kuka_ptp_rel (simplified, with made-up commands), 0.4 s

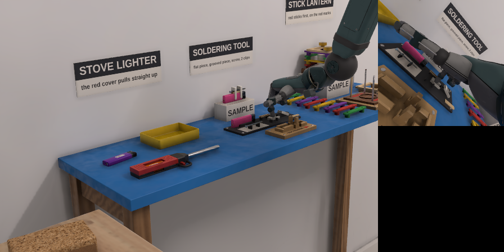R joints -18 27 132 -37 -2, 564 178 21, 36 10 -93, 87 31 37, 12, tips 123 19 42, 21 51 124, 5 40 64. Torso joints 569. Base. Camera -535 919 391, 88 -39 -29, -41 -91 -4

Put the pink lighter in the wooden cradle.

PTP_REL {A1 -2.57, A2 0.39, A3 -0.50, A4 -0.01, A5 1.43}
GRIP(11.8)
